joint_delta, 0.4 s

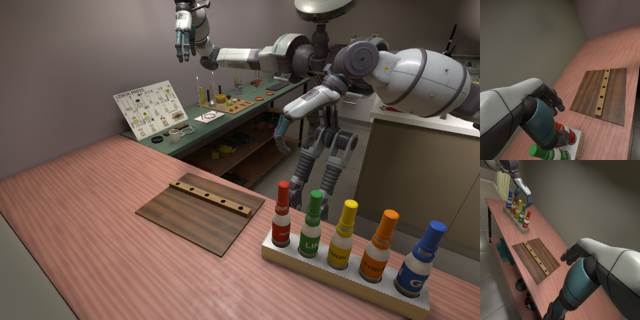R joints 96 72 -30 114 105 -95 2, 538 -363 516, 0 0 -100, 74 68 0, 119, tips 21 -14 152, 30 130 154, 6 130 155. L joints 91 73 -51 125 80 -73 25, 613 289 344, 4 -3 -100, -90 42 -5, 45, tips 21 -25 153, 34 -90 155, 9 -91 154. Torso joints 490. Base. Camera 1130 661 677, -55 -66 -52, -75 66 -4

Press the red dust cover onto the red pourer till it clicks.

R500499499500499500500500t500500500i500500500 L506525511589508485572501t500501501i500499500m500500500 B500500500
